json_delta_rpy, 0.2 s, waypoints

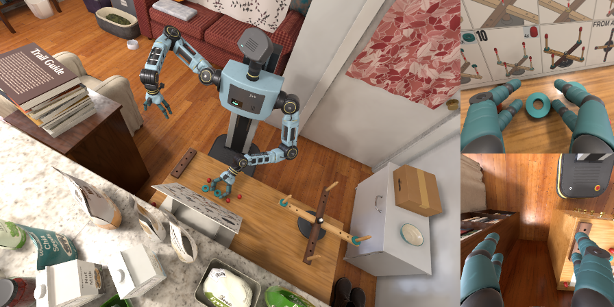R 322 -427 931, 0 0 -100, 0 100 0, 112, tips 19 -66 131, 19 66 131, -19 66 131, -19 -66 131. L 550 34 711, 78 -26 -56, -32 -95 0, 49, tips 19 33 131, 19 -32 131, -19 -32 131, -19 32 131. Base. Camera 984 130 1831, -53 -9 -84, -35 93 12

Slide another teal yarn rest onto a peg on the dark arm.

{"right": {"position": {"x": 0.0, "y": 0.1, "z": 0.0}, "rotation": {"roll": -0.1, "pitch": 0.0, "yaw": 0.0}}, "left": {"position": {"x": -0.2, "y": -0.2, "z": -1.5}, "thumb": {"thumb_x": 0.0, "thumb_y": 0.1, "thumb_z": 0.0}, "index": {"index_x": 0.0, "index_y": -0.2, "index_z": 0.0}, "middle": {"middle_x": 0.0, "middle_y": -1.1, "middle_z": 1.0}, "ring": {"ring_x": 0.0, "ring_y": 0.1, "ring_z": 0.0}}}
